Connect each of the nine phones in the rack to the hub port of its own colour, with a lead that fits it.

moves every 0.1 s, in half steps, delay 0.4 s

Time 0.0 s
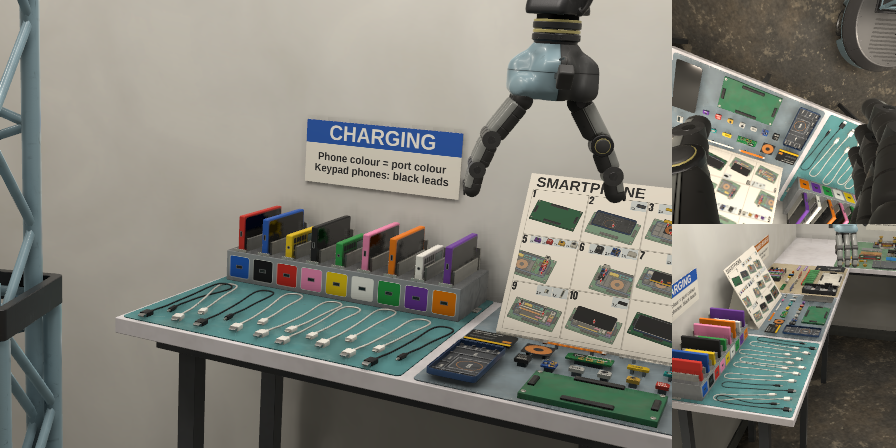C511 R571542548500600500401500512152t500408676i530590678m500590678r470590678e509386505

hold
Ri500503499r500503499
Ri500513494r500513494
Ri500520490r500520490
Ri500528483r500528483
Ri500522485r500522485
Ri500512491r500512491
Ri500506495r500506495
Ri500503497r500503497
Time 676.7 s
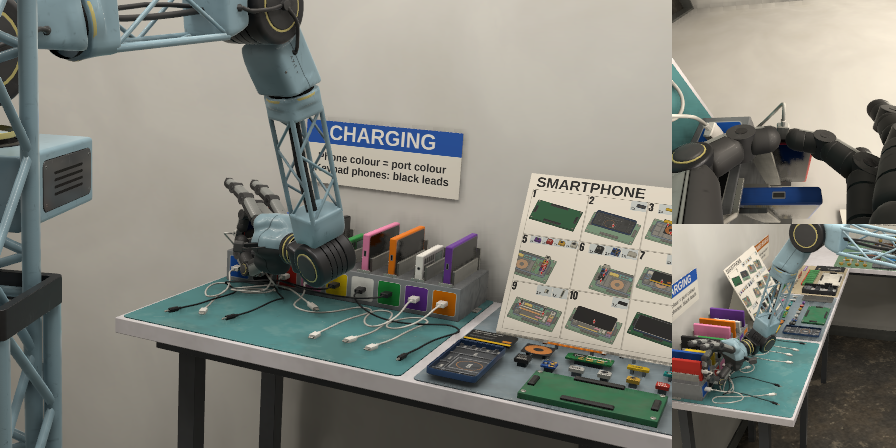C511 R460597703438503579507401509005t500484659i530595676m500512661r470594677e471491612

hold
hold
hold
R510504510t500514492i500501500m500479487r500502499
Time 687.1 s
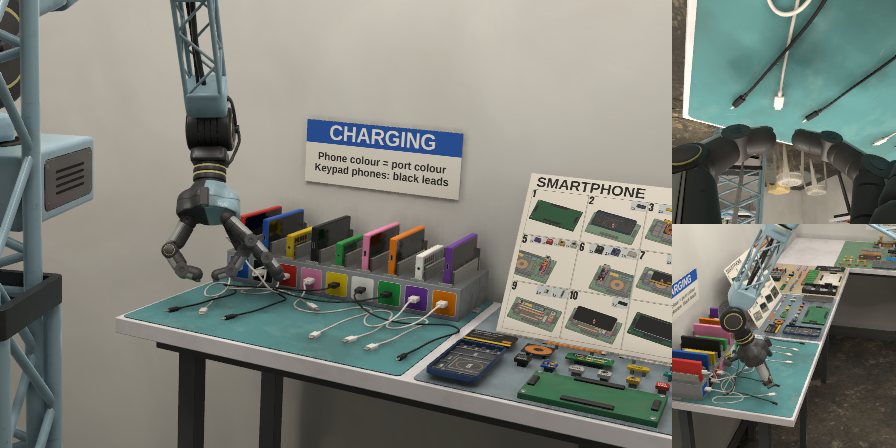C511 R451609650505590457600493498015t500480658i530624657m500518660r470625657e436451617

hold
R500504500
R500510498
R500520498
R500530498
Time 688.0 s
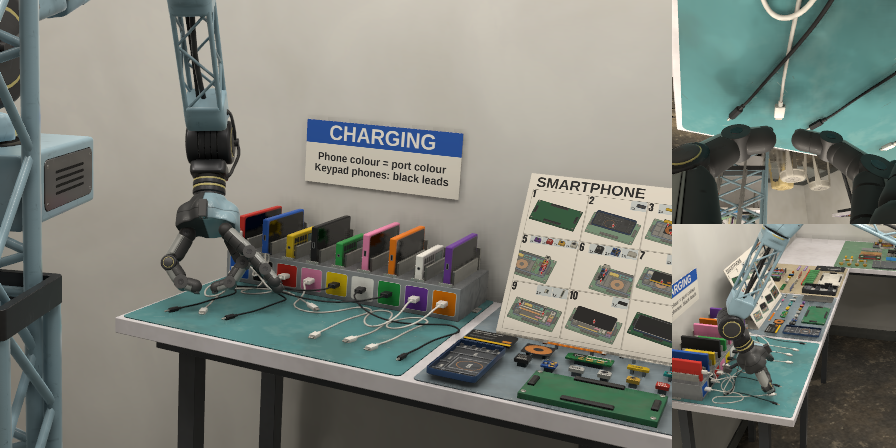C511 R451615649505590456600493497015t500480658i530624657m500518660r470625657e435455620

R500514500
hold
hold
hold
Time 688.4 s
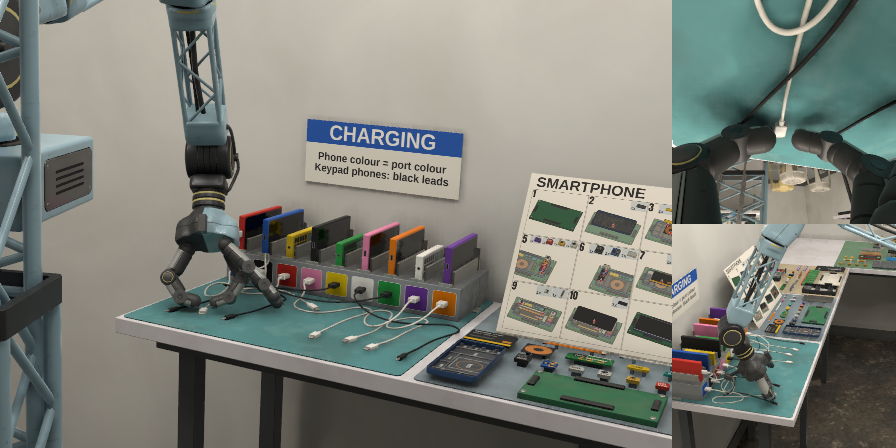C511 R451620649505590456600493497014t500481658i530624657m500518660r470625657e436460622

Rt500498501
hold
hold
Rt500497501
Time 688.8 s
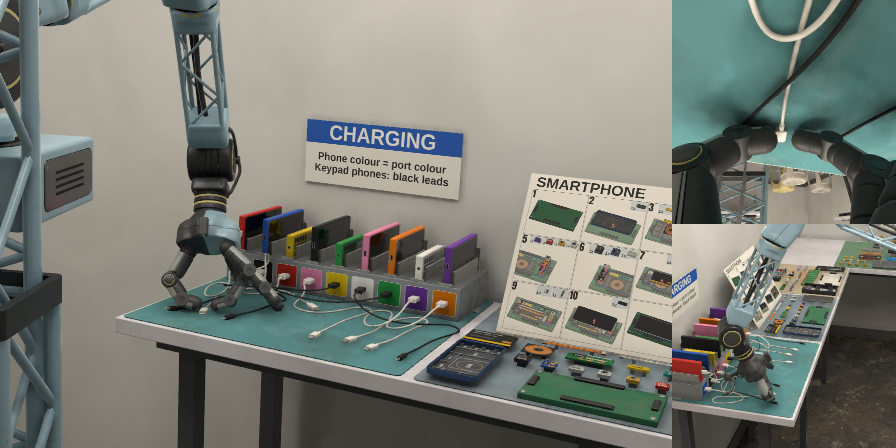C511 R451621649504590456600493497013t500481657i530624657m500518660r470625657e437460621

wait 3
R498504498t500502501m500497500
R499504496t500505501m500495500
Rm500495500
Rt500504501m500495500
Rt500503501m500495500
Rt500500499i500499501m500496497r500499501
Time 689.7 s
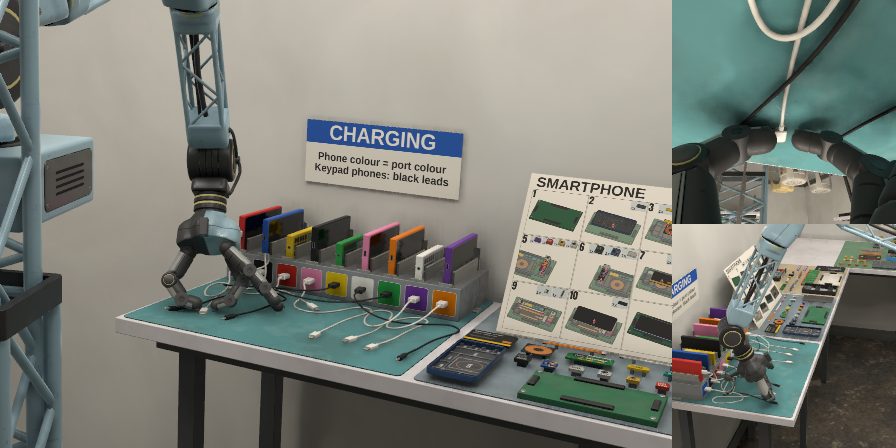C511 R451621649504590456600493497012t500481657i530624657m500516660r470625657e437460621

Rt500502498i500493506m500492495r500493506
Rt500505496m500489493
Ri500493506r500492506
Ri500492506m500489494r500492506
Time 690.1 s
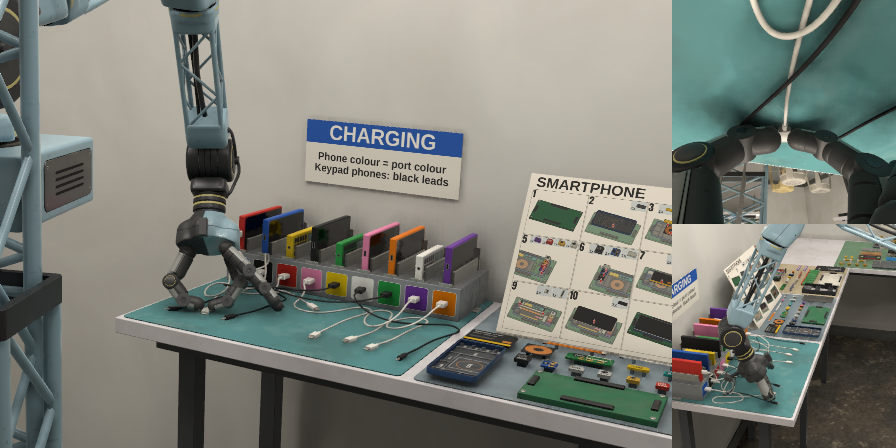C511 R451621649505590456600493497005t500485658i530625657m500513661r470625657e437460621

Rt500506497r500492506
R500504498498500502500i500492506r500492505
R500500498r500492505
R498496500496500503500r500492505
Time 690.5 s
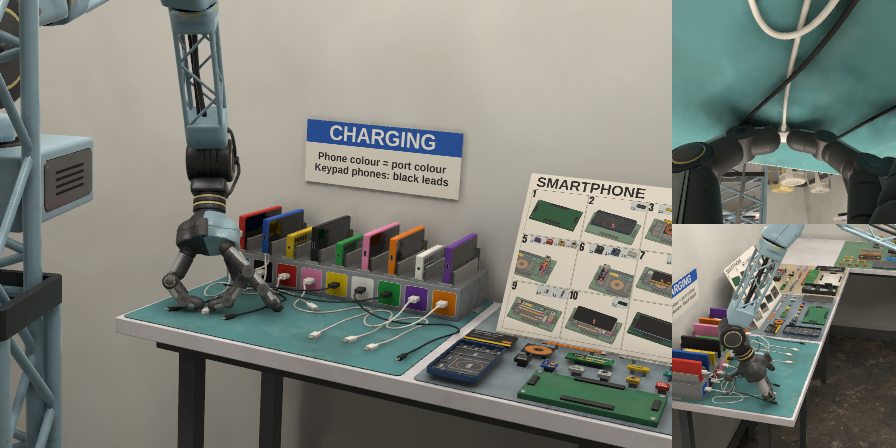C511 R451621649506590456600492497005t500484657i530622659m500513660r470617663e437460622

R498488500495500503500i500492506r500492505
R498482498492500502500t500507496i500492506r500492505
R500480500492500502500i500492506r500494503
R500478500492500502500t500505497i500492505m500493496
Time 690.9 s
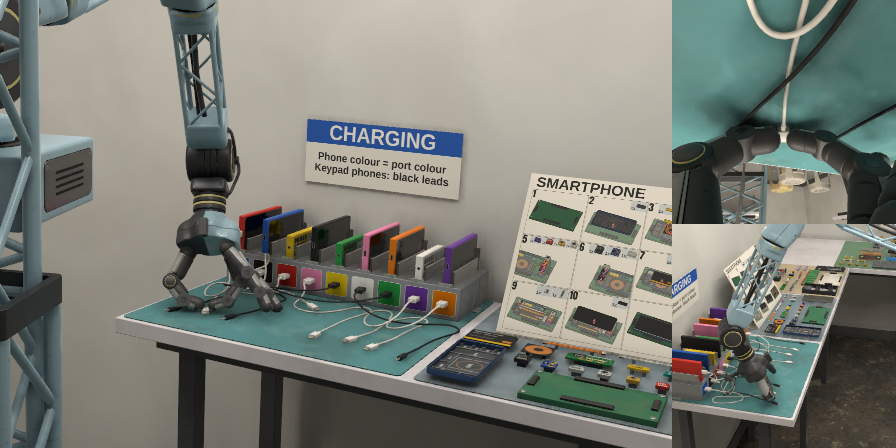C511 R452621649506590456600492497005t500484658i530620660m500512660r470607670e437460622

R500480502492500502500t500503499i500492505m500495498
R500484500494500501500t500503498i500492505
R500492500i500492504r500501499
R500496500498500500500i500494503r500502499
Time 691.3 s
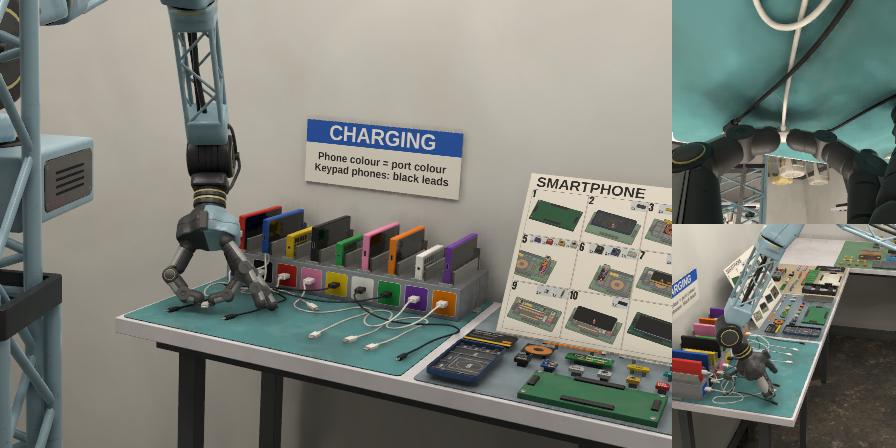C511 R451617649505587452600493498005t500484658i530611667m500512660r470598675e436460621

R500498500
hold
hold
hold
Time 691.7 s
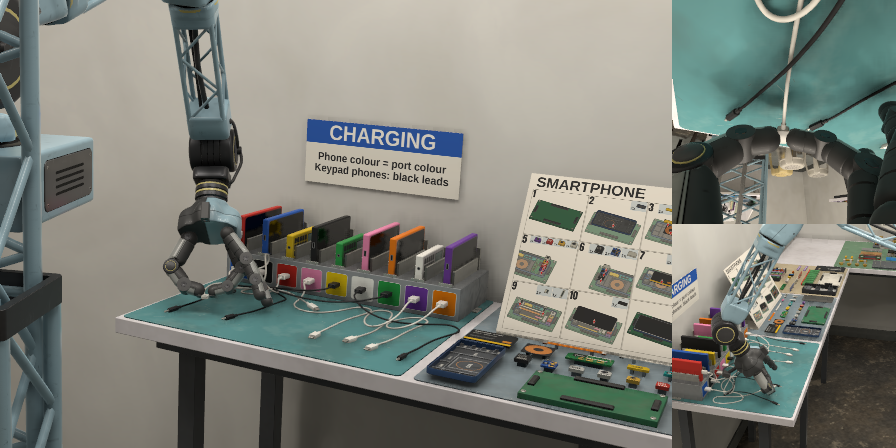C511 R451614649504586449600494498005t500484658i530601673m500512660r470598675e436460621

R506488499t500505497m500493496
R512474499502498500500t500506497i500498501m500491495r500499500
R515464505511492502500i500497502r500497501
R514460509520482506500i500496502m500490495r500497501
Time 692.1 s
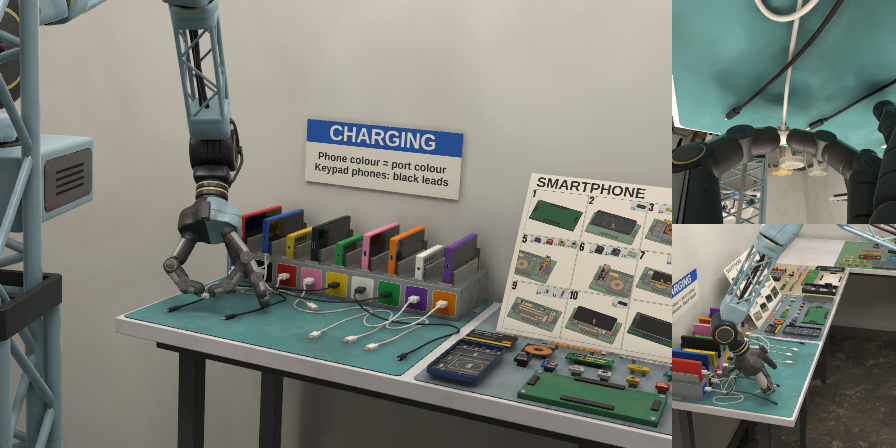C511 R451614649504585448600494498005t500484658i530600674m500512660r470599674e436460622

R513460512532468507500t500507496m500489494r500497501
R514464516543458509500t500509495m500487493e521410436
R512470516549452508500t500510494m500485491e526416431
R512474518549450508500t500511493m500483490e527426433
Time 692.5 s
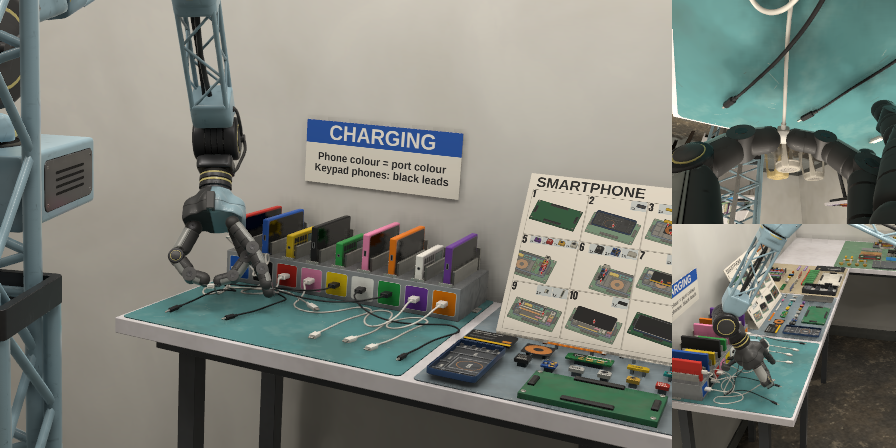C511 R454607650506589455600496504005t500484658i530597675m500512660r470597675e437451617

R510476520548446506500t500512492i500499501m500481488e526440439
R509478523548446504500t500513492m500479487
R510482520548446504500
R511486522547446502500r500499501
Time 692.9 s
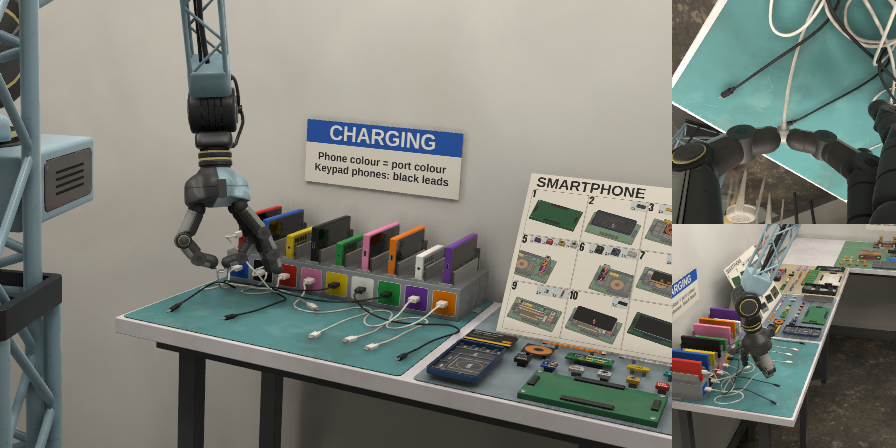C511 R457602654510598485594495533005t500484658i530596676m500512661r470595676e440437607

R511488522547446500500
R509490525547444500500
R514494526549446500500
R516496525551448499500
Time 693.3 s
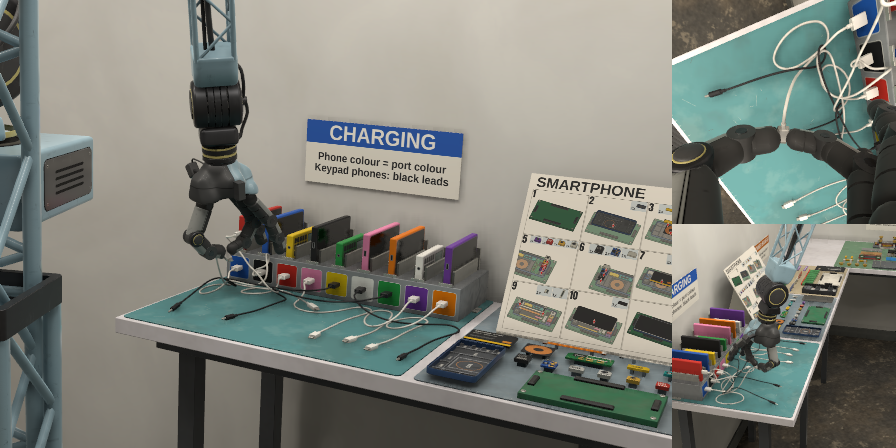C511 R459597660505596527571478567005t500484658i530595677m500512661r470595676e448426593

R514498528551448499500
R514500530553450499500e584568490
R516502529555452499500
R517506531555454501500
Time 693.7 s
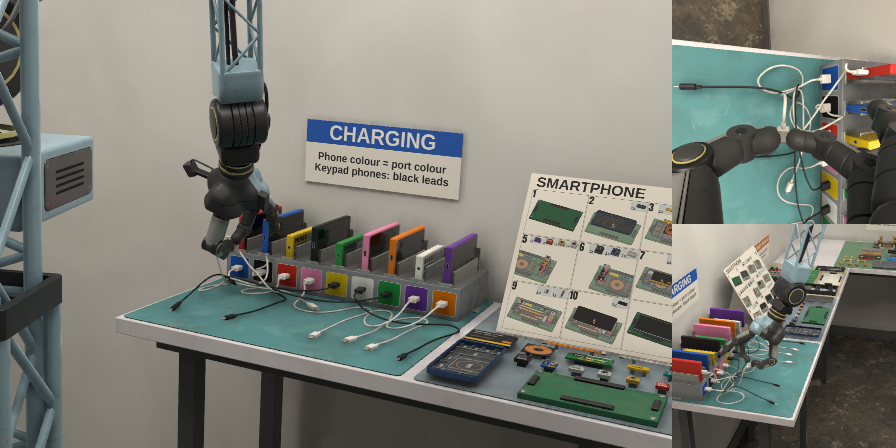C511 R461595666489581557540451577005t500484658i530595677m500512661r470594676e459430589

R517508533558456502500
R518510535558460504500
R518514535557466506500e555630519
R516516536555470507500e520632547
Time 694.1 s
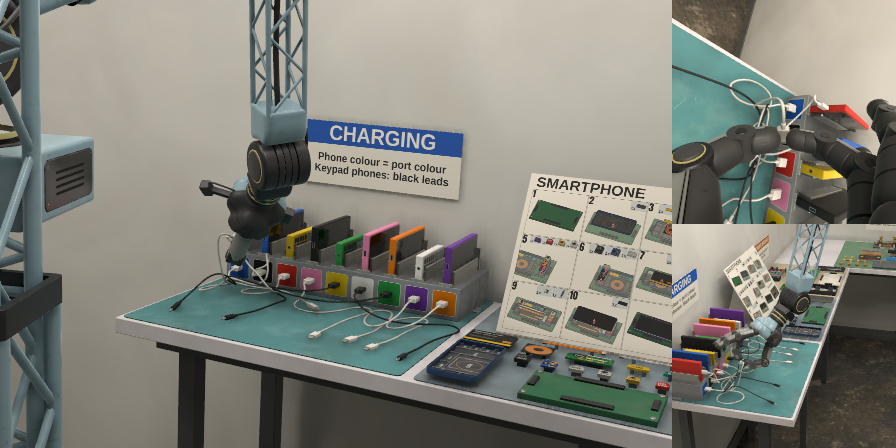C511 R462594673468559574515426565005t500484658i530595677m500512661r470594677e472441588

R515518540551476508500e508630547
R516520546543482509500
R521518543528490508500
R518516537513496503500
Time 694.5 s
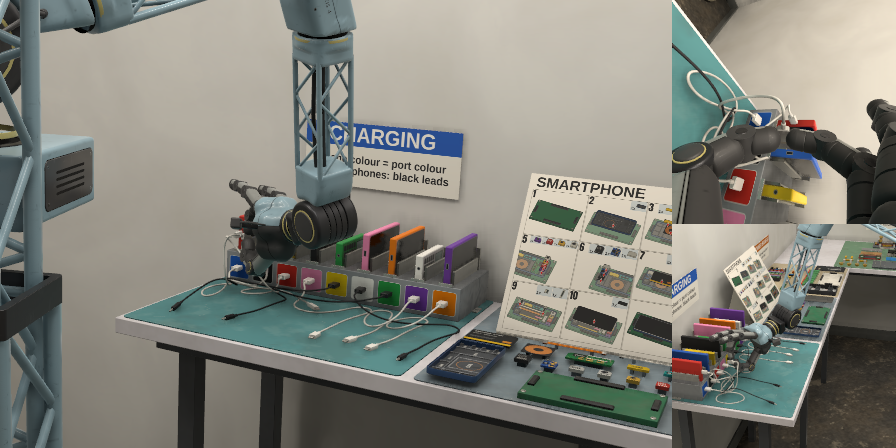C511 R466594681443522579502404528005t500484658i530595677m500512661r470594677e487471592

R510508527
hold
Rt500511494i500499500m500483490r500499500
R500502500500502500500t500507496i500498501m500489494r500498501
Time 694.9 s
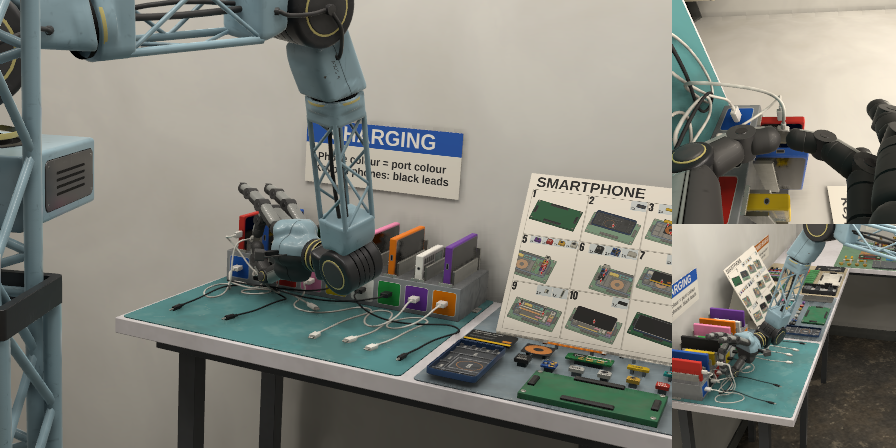C511 R469597689435502576505400507005t500484658i530595677m500512661r470594677e489489595

Ri500499500r500499500
R500500500
Rr500501499
hold
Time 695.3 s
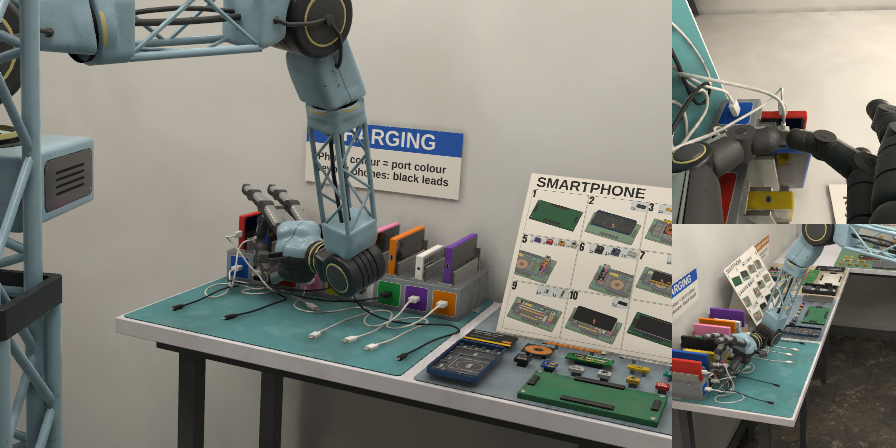C511 R470598692435502576505400506005t500484659i530594677m500512661r470593677e489493596

hold
hold
hold
hold
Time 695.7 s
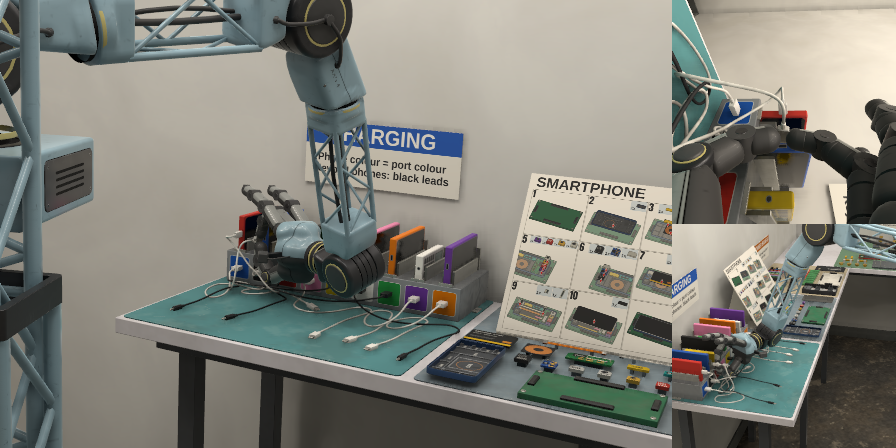C511 R470598692435502576505400506005t500484658i530593677m500512661r470593676e489493596

hold
hold
hold
hold
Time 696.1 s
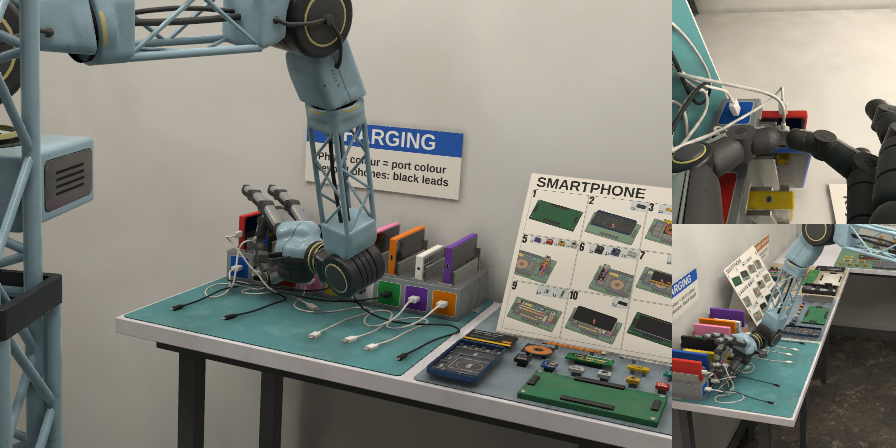C511 R470598692435502576505400507005t500484658i530593677m500512661r470594676e489493596

hold
hold
hold
hold
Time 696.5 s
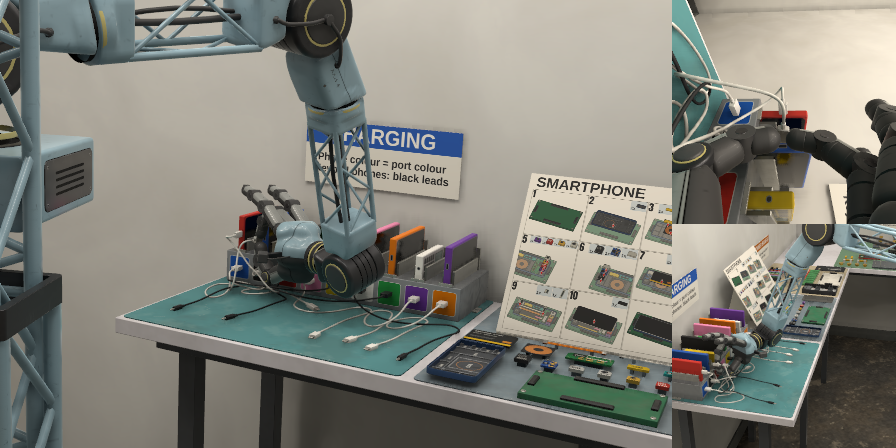C511 R470598692435502576505400507005t500484658i530593677m500512661r470594676e489493596

R500500502500498498500
R503500504
R503498505497498496500
R504498507497496496500
R504498507497496496500
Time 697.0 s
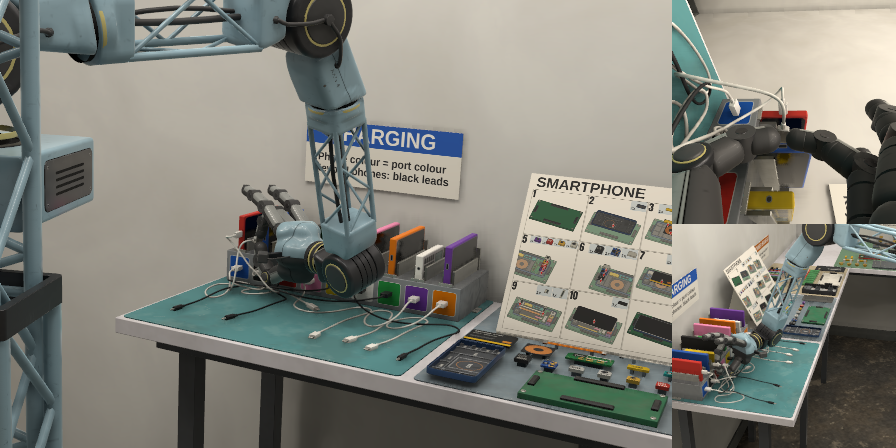C511 R470598692435502576505400507005t500484658i530593677m500512661r470594676e489493596

hold
Rt500508495i500501499m500487492r500501500
Rt500510494m500485491
Rt500511494m500483490
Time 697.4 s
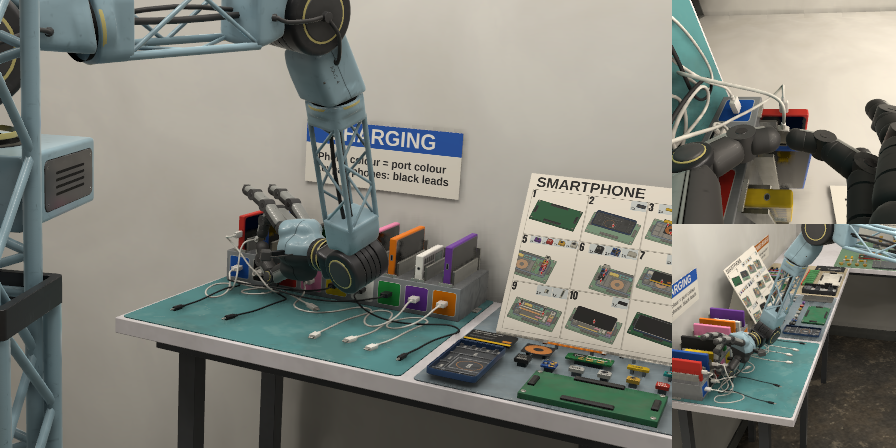C511 R470597693433504575502400508005t500484658i530593677m500512661r470594676e488492597

Rt500512493i500501500m500481489
Rt500514491m500478486
R501500504
hold
